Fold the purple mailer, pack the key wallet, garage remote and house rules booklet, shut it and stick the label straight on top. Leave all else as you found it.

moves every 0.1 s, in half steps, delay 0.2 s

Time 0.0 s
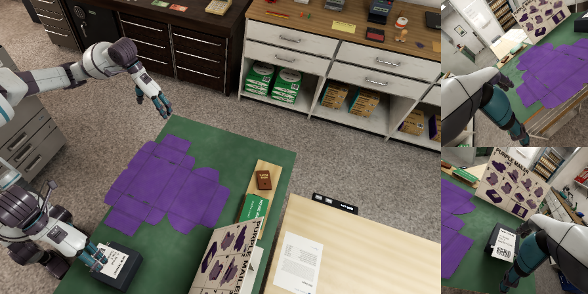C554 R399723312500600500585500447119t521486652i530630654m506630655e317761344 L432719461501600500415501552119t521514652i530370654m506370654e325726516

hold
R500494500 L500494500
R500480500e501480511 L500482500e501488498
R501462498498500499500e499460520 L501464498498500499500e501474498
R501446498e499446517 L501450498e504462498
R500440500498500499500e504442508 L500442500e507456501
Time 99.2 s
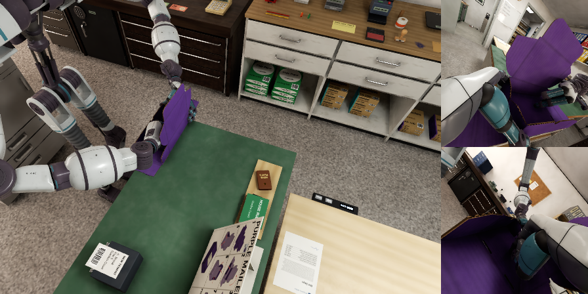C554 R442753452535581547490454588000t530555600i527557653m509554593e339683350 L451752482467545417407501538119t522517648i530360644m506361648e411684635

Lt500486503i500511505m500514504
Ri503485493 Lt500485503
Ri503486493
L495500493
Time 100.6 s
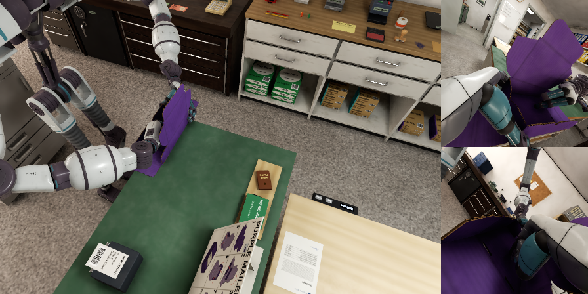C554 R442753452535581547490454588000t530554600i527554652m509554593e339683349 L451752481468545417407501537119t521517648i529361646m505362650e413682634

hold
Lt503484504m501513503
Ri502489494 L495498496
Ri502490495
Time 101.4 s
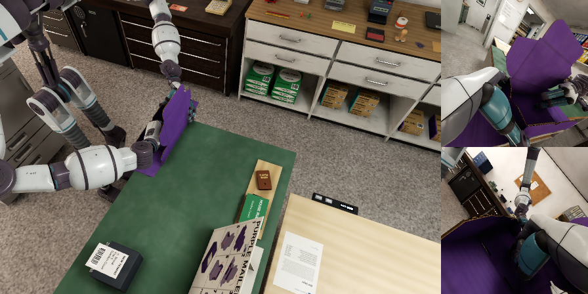C554 R442753452535581546490454588000t530554600i527554652m509554593e339683349 L451752481468545417407501537119t521517648i529361646m505362650e414682634

R502488494497498497500e504484493
R498460493497496495500e497470485
R482438484496494492500i501494497e479460475 Lt500483503i499510503m500511502
R458436475496492492500i499505503e458456469
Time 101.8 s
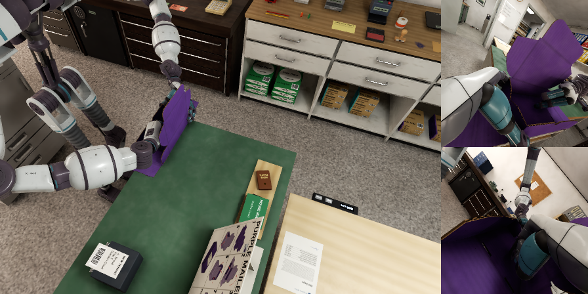C554 R441753451535581546489455588000t530554600i528550649m509554593e339682349 L450752481467545417407501537119t523517649i530361646m506363651e414682634

R436446464496492492500i498508504e438454465
R424456457496492492500i498509504e425454468 Lt498482503i500509504
R414472453497492495500i499504501e415456470
R411482453497494495500
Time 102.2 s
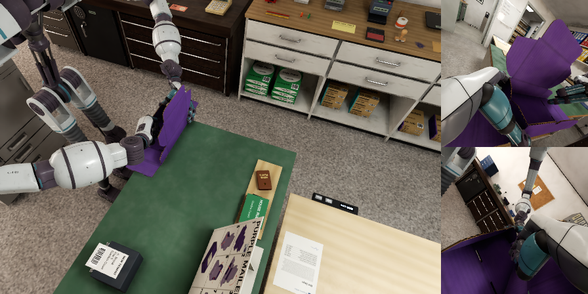C554 R434740446538580545482458589000t530554600i527555652m509554593e331673343 L450751481466545418408500538119t524517649i529362646m505363651e414682634

R414496459495494496500
R421508467495494496500i500502501 Lt497483503m501511502
R433524477497496495500
R445536485497498495500i500501500
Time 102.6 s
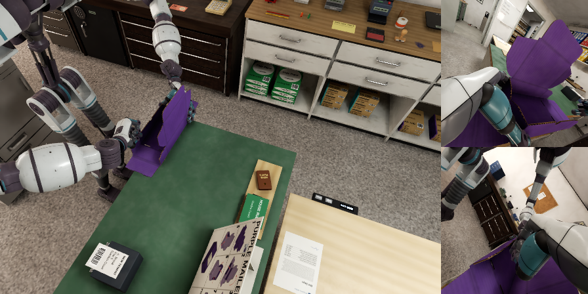C554 R417736437541580544477462590000t530554600i526559653m509554593e313664337 L450751481466545418408500539119t524517649i529361646m505363651e414682634

R462544489497500497500
R479544490497502500500e489502501
R491530495e499502502
Ri499502501e502500501
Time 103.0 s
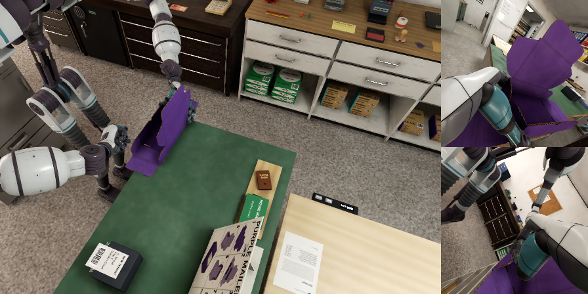C554 R405742433543579543474466590000t530554600i526559653m509554593e302662337 L450751481466545418408500539119t522517648i529361646m506363651e414682634

R500502500
Ri500501500
Lt499482504
hold
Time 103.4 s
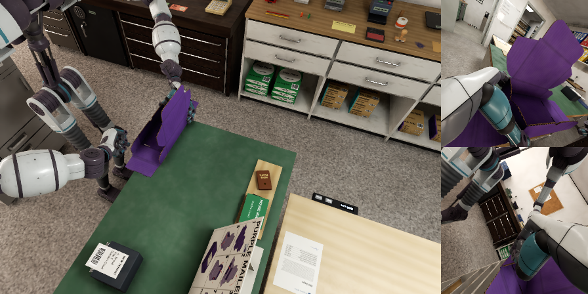C554 R404745432543580542475466591000t530554600i526559654m509554593e302662337 L450751481465545418408500539119t522517648i529361646m506363651e413682634

hold
R501500498 L499498502
hold
hold
Lt500480504i500509503m500510502
